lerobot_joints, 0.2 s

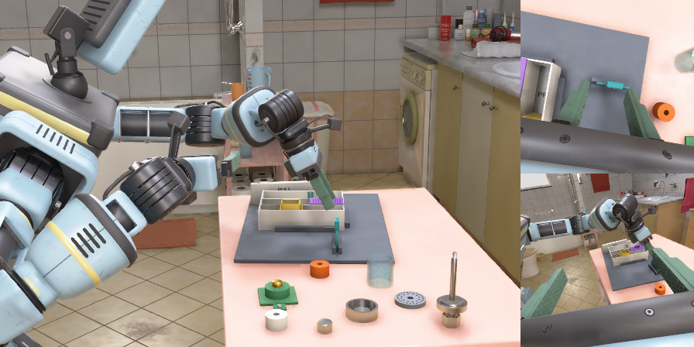R joints -6 67 60 133 -30 53 -55, 353 -285 283, 35 93 -7, 93 -35 9, 110. L joints 113 9 -71 80 -123 90 50, 632 -13 113, 45 -11 -89, -26 -97 -1, 46. Torso joints 367. Base. Camera 286 -1466 603, 13 95 -28, 99 -15 -2
{"right_j1.pos": -6.1, "right_j2.pos": 67.2, "right_j3.pos": 59.7, "right_j4.pos": 132.8, "right_j5.pos": -29.8, "right_j6.pos": 52.8, "right_j7.pos": -54.9, "right_grip.pos": 100, "left_j1.pos": 112.5, "left_j2.pos": 8.8, "left_j3.pos": -70.6, "left_j4.pos": 80.2, "left_j5.pos": -122.9, "left_j6.pos": 89.8, "left_j7.pos": 50.1, "left_grip.pos": 42, "t1.pos": 367.3, "forward.pos": 0.0, "left.pos": 0.0, "turn_left.pos": 0.0}

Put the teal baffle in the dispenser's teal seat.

{"right_j1.pos": -6.1, "right_j2.pos": 67.2, "right_j3.pos": 59.7, "right_j4.pos": 132.8, "right_j5.pos": -29.8, "right_j6.pos": 52.8, "right_j7.pos": -54.8, "right_grip.pos": 100, "left_j1.pos": 112.2, "left_j2.pos": 6.4, "left_j3.pos": -71.4, "left_j4.pos": 76.6, "left_j5.pos": -124.0, "left_j6.pos": 87.9, "left_j7.pos": 49.6, "left_grip.pos": 42, "t1.pos": 367.3, "forward.pos": -0.1, "left.pos": 0.0, "turn_left.pos": 0.0}
